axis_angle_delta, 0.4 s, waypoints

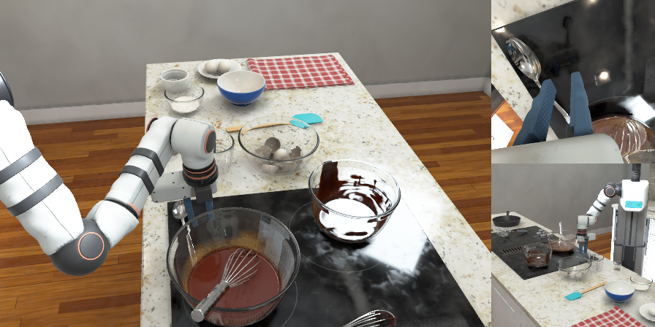R 377 -322 37, 11 1 -99, 71 -70 7, 28. Camera -153 -799 719, 64 46 -61, 59 -81 1

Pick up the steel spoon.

position: -4.9 0.6 0.8; rotation: -0.85 -0.36 0.40 11.9
